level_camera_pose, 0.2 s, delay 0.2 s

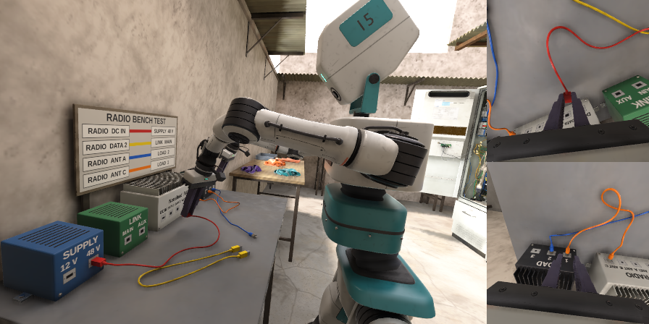R -121 277 1238, -39 92 10, -25 0 -97, 27. L -179 321 840, -31 94 13, -53 -6 -85, 18. Base. Camera 397, 1 14 99, 100 -8 0
R470569560461592510475500403027 L455580460469594513447494415018 B500500500

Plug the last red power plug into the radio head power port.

L443586461459591511475500403000
